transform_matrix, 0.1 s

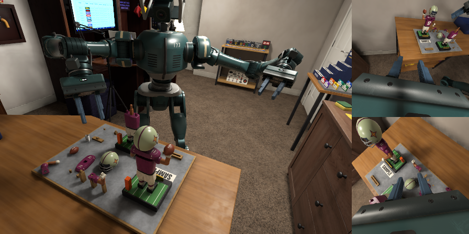R 616 -257 1019, 54 25 -80, 41 -91 0, 38. L 534 347 1062, 51 -66 -54, -79 -61 -1, 40. Base. Camera 1091 -107 1306, -84 17 -51, 15 99 7
right matrix: 0.735 0.408 0.541 0.616 0.327 -0.913 0.245 -0.257 0.594 -0.004 -0.805 1.019; gripper: 0.038
left matrix: 0.324 -0.794 0.515 0.534 -0.434 -0.608 -0.665 0.347 0.841 -0.008 -0.541 1.062; gripper: 0.040
base: 0.000 0.000 0.000

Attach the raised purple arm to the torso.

right matrix: 0.655 0.561 0.506 0.638 0.444 -0.828 0.342 -0.278 0.611 0.001 -0.792 1.017
left matrix: 0.324 -0.794 0.515 0.534 -0.433 -0.608 -0.665 0.347 0.841 -0.008 -0.541 1.062
